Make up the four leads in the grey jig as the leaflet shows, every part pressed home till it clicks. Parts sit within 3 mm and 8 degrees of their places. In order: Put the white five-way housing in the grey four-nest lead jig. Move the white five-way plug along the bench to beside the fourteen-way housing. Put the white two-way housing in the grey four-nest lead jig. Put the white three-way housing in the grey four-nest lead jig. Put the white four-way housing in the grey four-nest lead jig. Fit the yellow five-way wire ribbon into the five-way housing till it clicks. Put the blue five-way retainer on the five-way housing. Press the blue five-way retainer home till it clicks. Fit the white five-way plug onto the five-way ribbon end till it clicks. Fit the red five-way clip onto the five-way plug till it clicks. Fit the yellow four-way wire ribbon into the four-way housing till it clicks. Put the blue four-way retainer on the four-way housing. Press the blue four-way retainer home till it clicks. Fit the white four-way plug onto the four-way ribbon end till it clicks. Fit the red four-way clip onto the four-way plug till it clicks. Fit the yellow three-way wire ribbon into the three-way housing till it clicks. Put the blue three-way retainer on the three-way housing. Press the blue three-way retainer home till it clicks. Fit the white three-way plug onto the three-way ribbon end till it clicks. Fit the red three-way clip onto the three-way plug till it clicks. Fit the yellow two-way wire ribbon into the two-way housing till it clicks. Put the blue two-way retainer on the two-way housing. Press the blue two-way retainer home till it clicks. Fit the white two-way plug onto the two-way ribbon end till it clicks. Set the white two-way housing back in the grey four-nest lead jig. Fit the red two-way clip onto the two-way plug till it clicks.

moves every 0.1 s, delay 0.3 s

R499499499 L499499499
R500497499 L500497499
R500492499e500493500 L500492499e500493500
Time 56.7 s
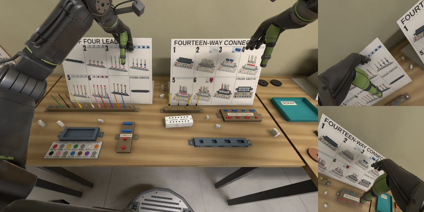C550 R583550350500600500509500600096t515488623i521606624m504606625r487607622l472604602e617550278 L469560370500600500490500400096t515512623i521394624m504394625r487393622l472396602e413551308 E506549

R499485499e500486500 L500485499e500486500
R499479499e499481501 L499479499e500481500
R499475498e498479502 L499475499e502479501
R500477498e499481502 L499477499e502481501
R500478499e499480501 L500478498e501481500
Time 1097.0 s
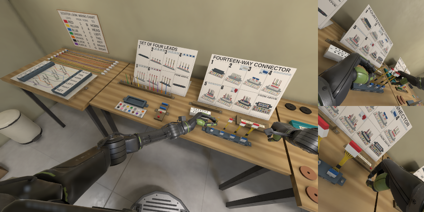C549 R632640324514599504536491593000t515536624i516556626m507544567r490541560l479541554e632558232 L569635343596505473473503404000t516460625i524447625m507448625r490457556l478458551e457608296 E506549

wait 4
R499499499
hold
hold
hold
R499505500498503501500
R500511500496505502500
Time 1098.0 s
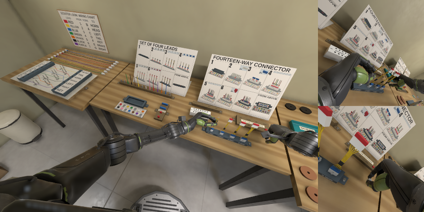C549 R632644324514599504536491593000t515536624i516556626m507544567r490541560l479541554e631560233 L569635343596505473473503404000t516460625i524447625m506448625r490457556l478458551e457608296 E506549

R500513501496506502500
R499511500497505502500e499504511
R499506499498503501500e499503509
hold
hold
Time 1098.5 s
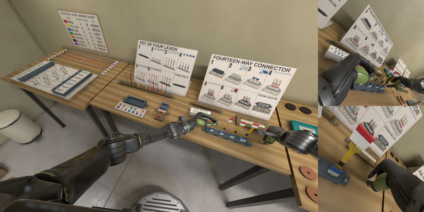C549 R632650324511599498543498590000t515536624i516556626m507544567r490541560l479541554e631563238 L569635343596505473473503404000t516460625i524447625m506448625r490457556l478458551e457608296 E506549

hold
hold
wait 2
R498500499501498500500
R498501499502497500500
R499501499502498499500 Lt500491496m500504498
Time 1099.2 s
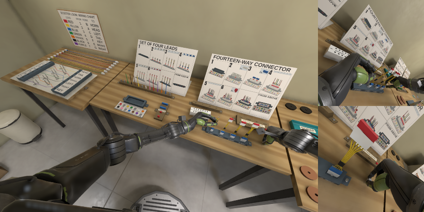C549 R632650324511599497544498590000t515536624i516556626m507544567r490541560l479541554e631563238 L569634343596505473473503404000t516460625i524447625m506448625r490457556l478458551e457608296 E506549

hold
R499499500
hold
hold
hold
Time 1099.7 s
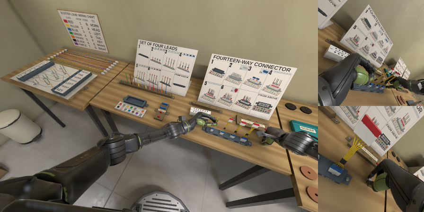C549 R632651324511599499541496591000t515536624i516556626m507544567r490541560l479541554e631563238 L569634343596505473473503404000t515460624i524447625m507448625r490457556l478458551e457608296 E506549

hold
Rt501504499m500500501r500500501
Rt501503499i501497498l500499501
Rm500500502
Rr500500501
Ri500498500l500500501
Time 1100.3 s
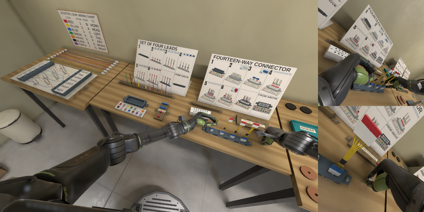C549 R632651324511599499541496591000t515536624i516556626m507544568r490541560l479541554e631563238 L569634343596505473473503404000t515460624i524447625m507448625r490457556l478458551e457608296 E506549

Rm500500501r500500501
Rt501502500
Rt500501500i500498499
Rt499500500i500500499m500500499
Rt500498500i500503500r500500499
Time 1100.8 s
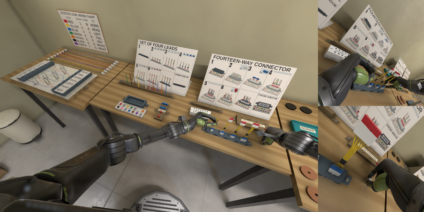C549 R632651324511599499541496591000t515536624i516556626m507544570r490541562l478540556e631563238 L569634343596505473473503404000t515460624i524447625m507448625r490457556l478458551e457608296 E506549

Rt500496500i500505500
Rt500494500i499507500m500500501r500500501
Rm500500502r500500502l500500502 Lt502491497m499504498
Rl500499502
Rm500500502r500500502l501499502
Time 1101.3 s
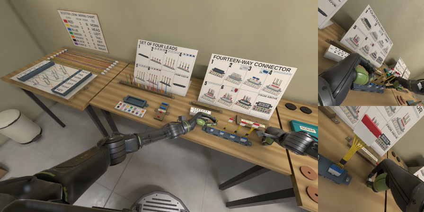C549 R632651324511599499541496591004t515533625i516559625m507544569r490541561l478540556e631563238 L569634343596505473473503404000t515460624i524447625m507448625r490457556l478458551e457608296 E506549

Rt501500500m500500502
Rr500500502l500500501
Rm500500502r500499501
Rr500499501l500500501
hold
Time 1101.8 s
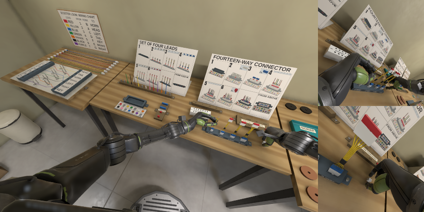C549 R632651324511599499541496591010t515529625i515564625m507544573r490541565l479539559e631563238 L569634343596505473473503404000t516460624i524447625m506448625r490457556l478458551e457608296 E506549

R499495499
R499489499
R499484499
R498482499 Lt500492497
R499483499
R499484499
R499488499
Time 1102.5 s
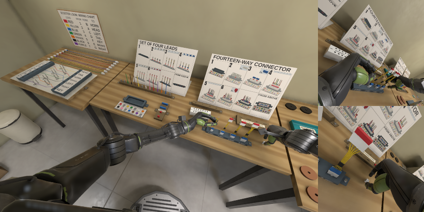C549 R632645324511599499542496591010t515529625i515564625m507544574r490540566l479539560e631561236 L569634343596505473473503404000t516460624i524447625m506448625r490457556l478458551e457608296 E506549

hold
R499498499
hold
hold
hold
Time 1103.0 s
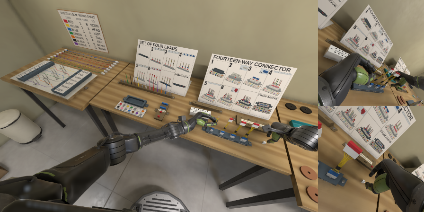C549 R632641324511599499541496591010t515529625i515564625m507544574r490540566l479539560e631559234 L569634343596505473473503404000t516460624i524447625m506448625r490457556l478458551e457608296 E506549

hold
hold
hold
hold
Rt500499500i500502501m499499501
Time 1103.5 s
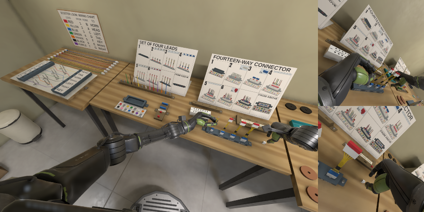C549 R632641324511599499541496591010t515529625i515564625m507544574r490540566l479539560e631559234 L569634343596505473473503404000t516460624i524447625m506448625r490457556l478458551e457608296 E506549

Rt500490501i500512502m499500511
Rt499476502i503527502m498514535
Rt500469500i507533499m498537546
Rt500469497i506525498m498557536
Ri506516497m502543516
Ri503507498m502525501
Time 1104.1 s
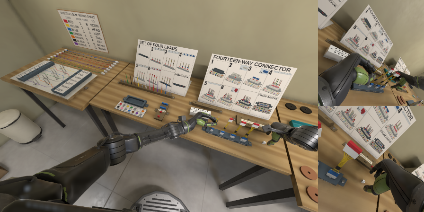C549 R632641324511599499541496591051t514507627i518590627m504557610r490540566l479539560e631559234 L569634343596505473473503404000t516460624i524447625m506448625r490457556l478458551e457608296 E506549

Rm502511499
hold
hold
hold
R499500499500500501500t500511501i500490500m500487500
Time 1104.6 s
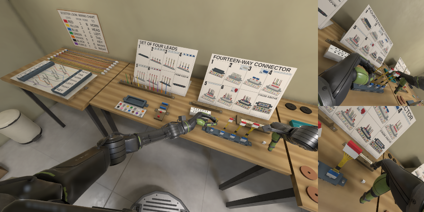C549 R632641324511599499541496591096t515488623i524603625m506604625r490540566l479539560e631559234 L569634343596505473473503404000t516460624i524447625m506448625r490457556l478458551e457608296 E506549

R499501499
R500502499500500501500t500514500i500490499m500488500
R500502500501501502500t500512500i500491499m500488500
R499501499t500513500i500488500m500488500
R499501499500500501500t500514500i500487500m500488500
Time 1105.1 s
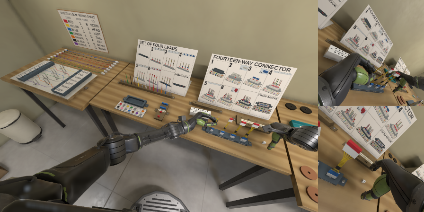C549 R632642324510599499541496591080t515498624i524593626m506594625r490540566l479539560e631559234 L569634343596505473473503404000t516460624i524447625m506448625r490457556l478458551e457608296 E506549

R500501499500500501500t500512500i500488500m500488500
R500502499500500502500t500510500i500488500m500488500
R500502499t500509500i500488500m500488500
R499501499500500501500t500509500i500489500m500489500
R499501499501500502500t500509500i500495500m500495500
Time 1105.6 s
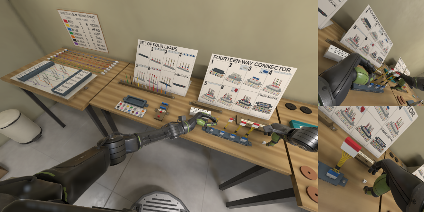C549 R632643324507600500542497591042t515518624i524575625m506576625r490540566l479539560e631559235 L569634343596505473473503404000t516460624i524447625m506448625r490457556l478458551e457608296 E506549

R500501499t500499500i500499500m500499500
R500501499500501501500t501504499i500496499m500497499l500501499
R499502499500501501500t500503500i500498500m500498500l500501500
R499502499500500501500t500506499i500498499m500498499
R500501499500500502500t501511498i499496499m500495499r500500497l500500498 Lt500493498i498505498
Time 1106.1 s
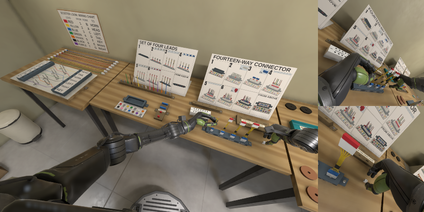C549 R632645324504600500543498590022t515527624i524563625m506564625r490540566l479539559e631560235 L569634343596505473473503404000t516460624i524447625m506448625r490457556l478458551e457608296 E506549

R500501499t500501500i500499500m500499500r499500500l500499500
R500502499501500501500t500504499i500498500m500498499r500500499l500500499
R499502499501500501500t499495501i501503501m500503501r500500502l501500501
R499501499500500501500
R499500499500500501500
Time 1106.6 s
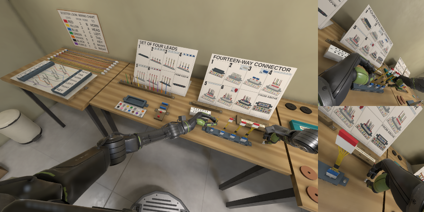C549 R632647324501600500543499590010t516535623i523559625m506560624r490540564l478539559e631560235 L569634343596505473473503404000t515461624i523448625m506448625r490457556l478458551e457608296 E506549

Ri500501500l500500501
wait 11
Lt499492497
hold
hold
R499502499
R499505499
R499507499
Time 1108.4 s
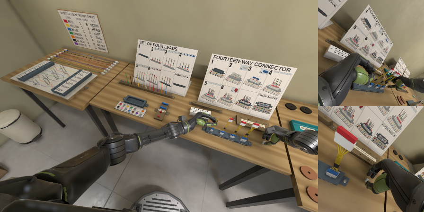C549 R633648324500600501543500590016t515531624i524562625m506562625r490540566l479539560e631560235 L569634343596505473473503404000t515461624i523448625m506448625r490457556l478458551e457608296 E506549

R499506499500500499500
R499503499
hold
hold
Rt500504500i500496500m500495500
